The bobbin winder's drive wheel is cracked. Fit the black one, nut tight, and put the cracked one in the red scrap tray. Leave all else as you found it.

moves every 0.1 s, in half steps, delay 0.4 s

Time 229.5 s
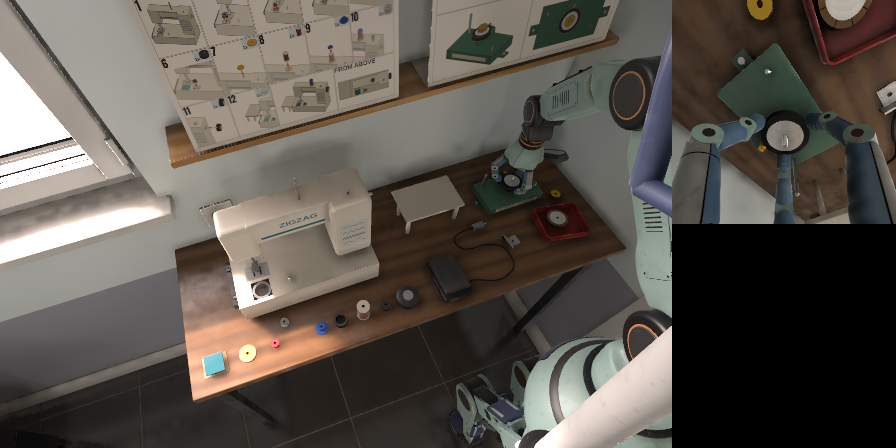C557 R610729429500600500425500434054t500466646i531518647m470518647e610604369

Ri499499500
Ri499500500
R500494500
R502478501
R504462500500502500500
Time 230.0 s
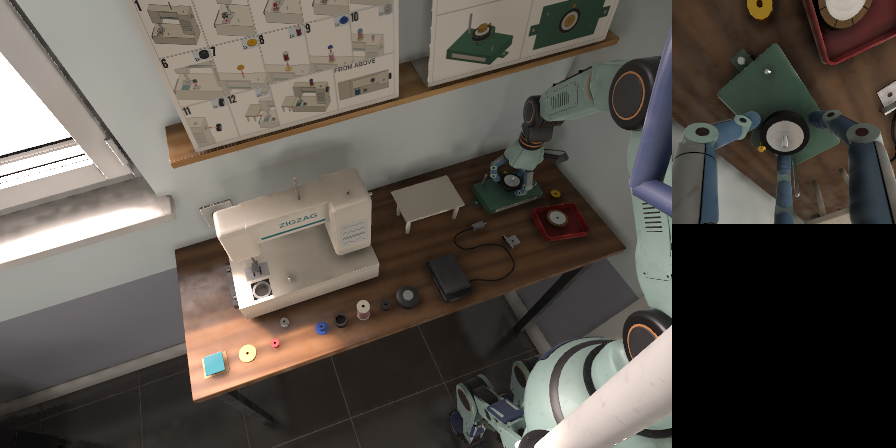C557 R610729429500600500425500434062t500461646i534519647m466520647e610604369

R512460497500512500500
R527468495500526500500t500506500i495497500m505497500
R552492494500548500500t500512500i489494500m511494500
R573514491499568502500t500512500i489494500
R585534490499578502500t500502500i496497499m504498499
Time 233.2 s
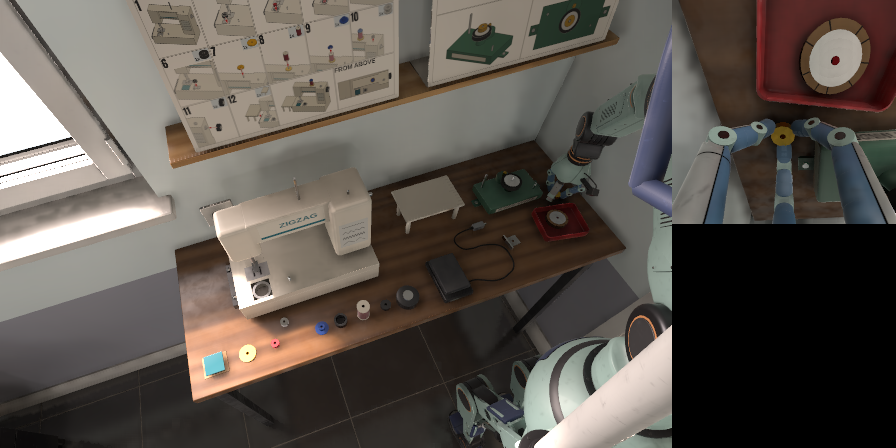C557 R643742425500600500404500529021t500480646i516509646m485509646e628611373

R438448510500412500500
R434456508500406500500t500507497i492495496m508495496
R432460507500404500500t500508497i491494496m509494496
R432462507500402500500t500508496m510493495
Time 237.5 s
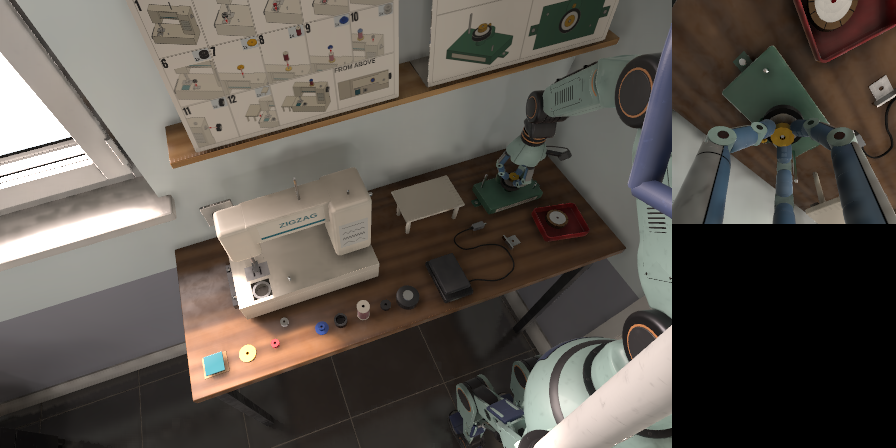C557 R609725429500600500412500453020t500481646i515508646m485509646e610601367

R504504497498606499500
R502504496498606499500
R502502496500606500500
R502502496499606502500
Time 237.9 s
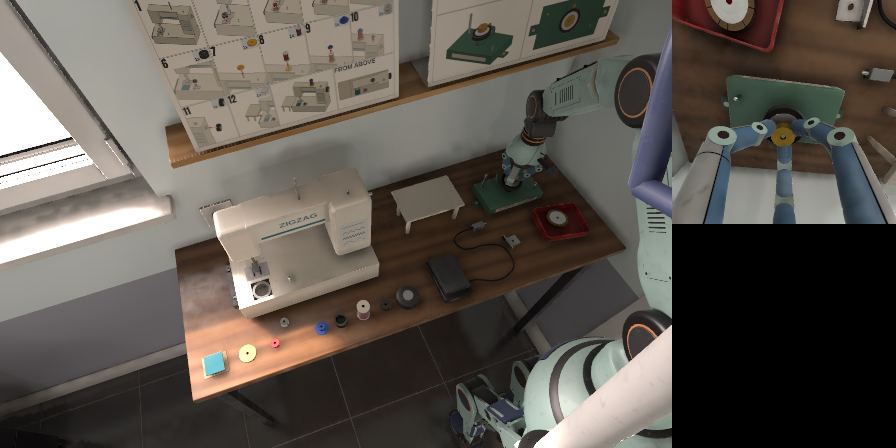C557 R609725429500600501405500530020t500481645i515509646m485510646e610601367

R502504496499606502500
R502502496500606500500
R502502496498606499500
R502504496497606501500
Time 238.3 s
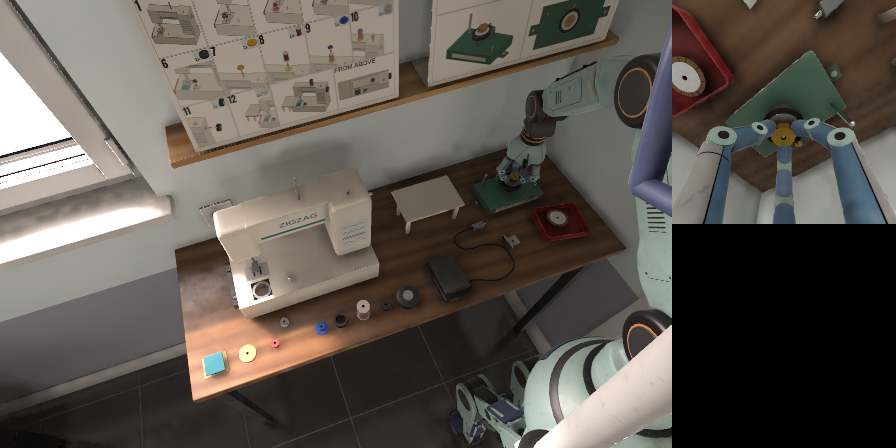C557 R609725429500600500453500588020t500481645i515509646m485509646e610601367

R502502496500606500500
R500502496500606500500
R499502497500606500500
R499502497500606500500
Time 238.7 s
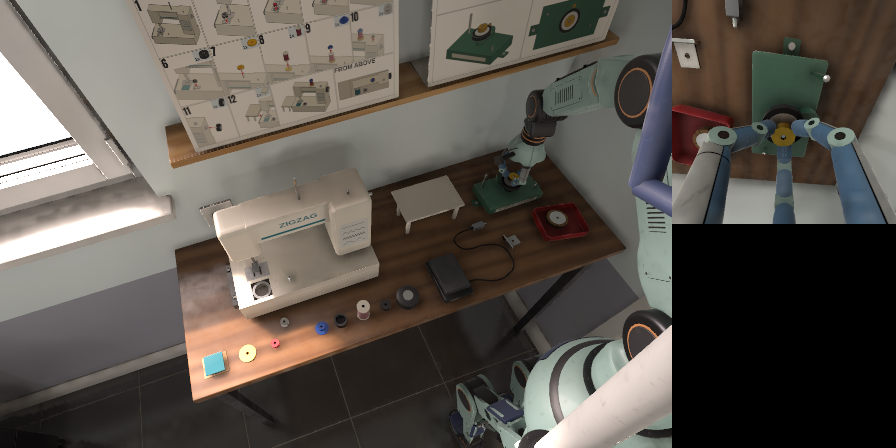C557 R610725429500600500530500595020t500481646i516509646m485509646e610601367

R499502497500606500500
R499502497499606502500
R499502497499604502500
R498502499500606500500
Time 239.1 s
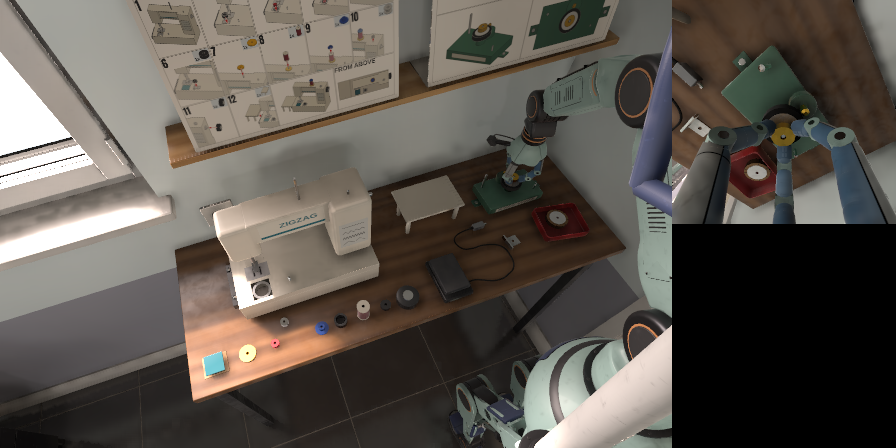C557 R610725429500600501588499547020t500481646i516509646m485509646e610601367

R498502499500606500500
R498502499500604500500
R500502500500606500500
R499502502500606500500
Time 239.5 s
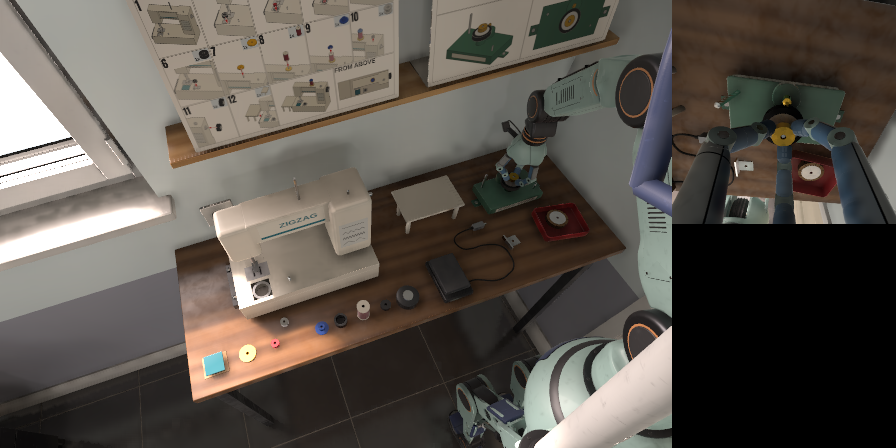C557 R610725429500600500596500470020t500481646i516509646m485509646e610601367

R499502502500596500500t500506497i494495497m506493497
R499500502500562500500t500502499i498498499m502498499
R499498502500514500500t500499500i501500500m499501500
R499498502500458500500t500497500i503502500m497502500
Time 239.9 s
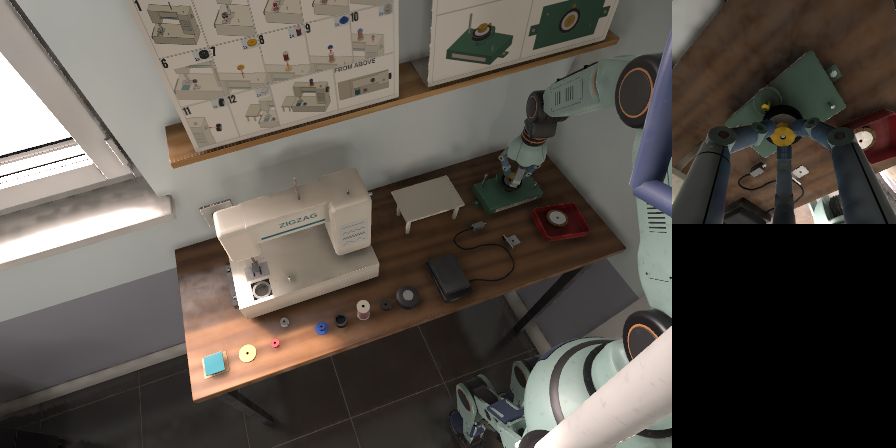C557 R610725429500600500546500411020t500481646i516509646m485509646e610601367

R500500500500412500500i502501500m498501500
R500500500500392500500
R500500500500388500500t500501500i501500500m498501500
R502500501500390500500t500500501i502501500
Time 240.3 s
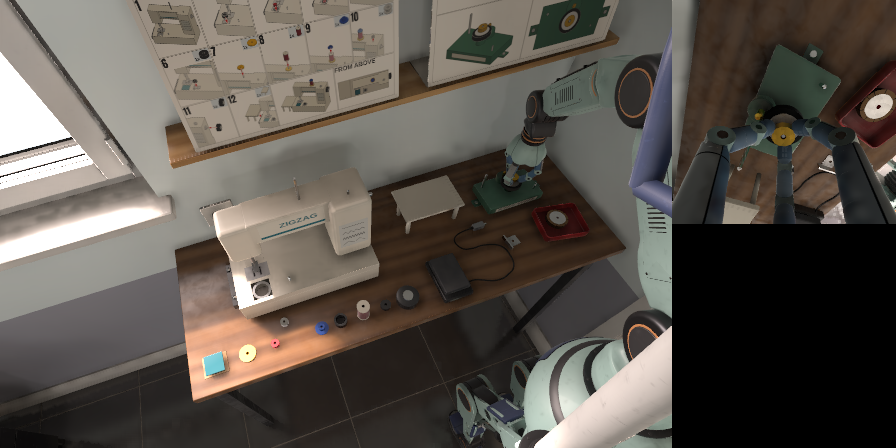C557 R609725429500600500534500406024t500479646i517511646m483510646e610601367

R502500501500390500500
R500500500500390500500t500499500m498500500
R500500500500388500500t500499500
R500500500500388500500t500499500
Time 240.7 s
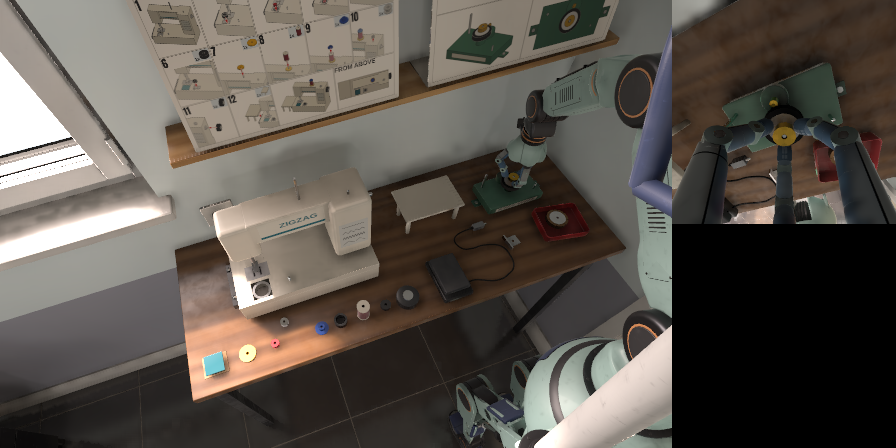C557 R609725429500600500592500461028t500478646i519511646m481512646e610601367

R500500500500388500500
R500500500498388499500t500499500
R500500500498390499500
R500500500500388500500
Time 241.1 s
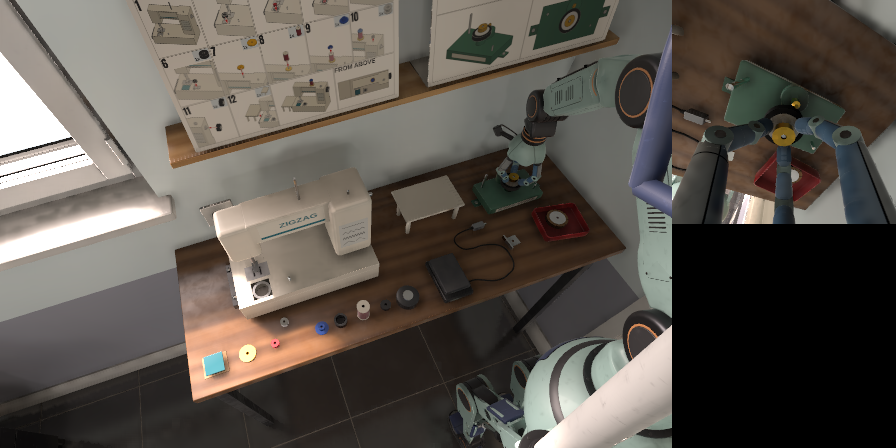C557 R610725429500600500591500542030t500477646i520511646m480512646e610601367

R500500500500388500500
R501500498500388500500
R500500500500390500500
R500500500500388500500
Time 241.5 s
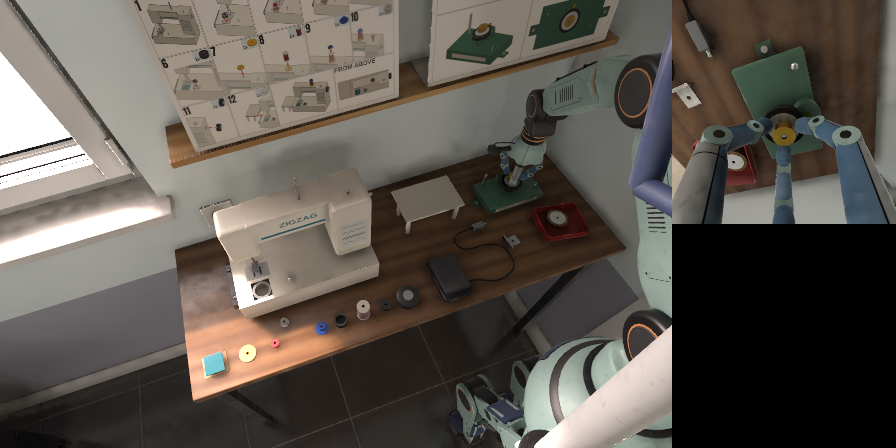C557 R610725429500600500530500595031t500476646i520511646m479512646e610601367

R500500500500388500500
R500500500500388500500
R500500500500388500500
R500500500500388500500
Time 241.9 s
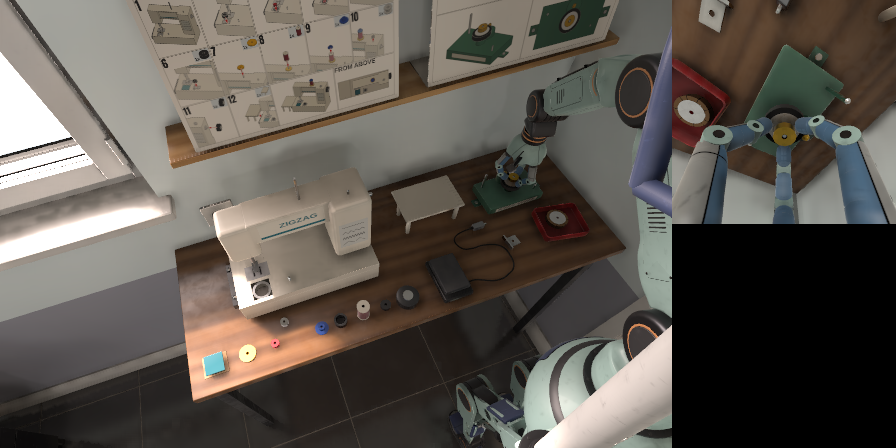C557 R610725429500600500450500587031t500476646i520511646m479512646e610601367

R500500500500390500500
R500500500500390500500
R498502499500388500500
R498502499501388498500
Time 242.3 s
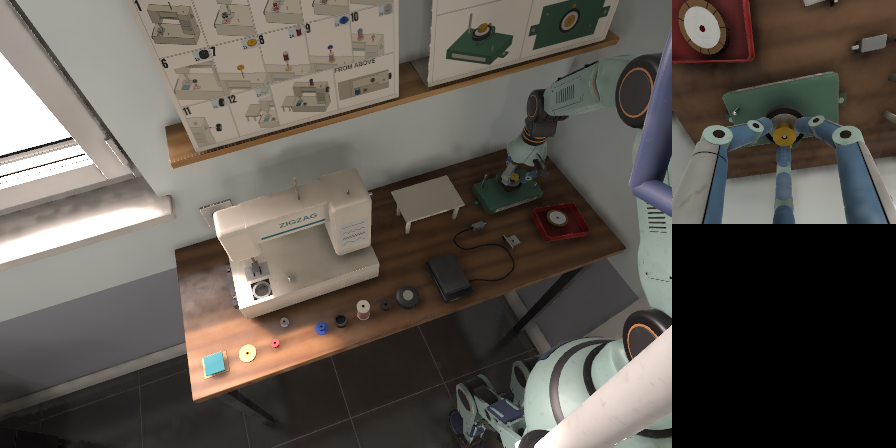C557 R610725429500600500402500521031t500476646i520511646m479512646e610601367

R500500500501396498500t500504500i496498500m504498500
R500498500500434500500
R502500501500476500500t500504500
R502500501500496500500t500504500i496498500m504498500
